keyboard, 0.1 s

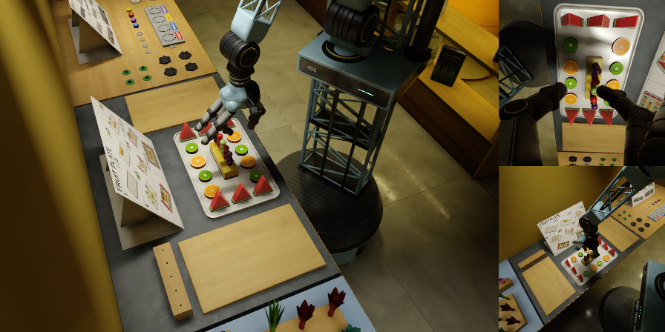R -26 907 962, -1 100 1, -92 0 -38, 46, tips 0 -35 176, 30 124 157, 0 34 178, -30 124 157. Base. Camera 1129, 0 75 66, 100 0 0

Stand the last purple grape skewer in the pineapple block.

> d1 r1
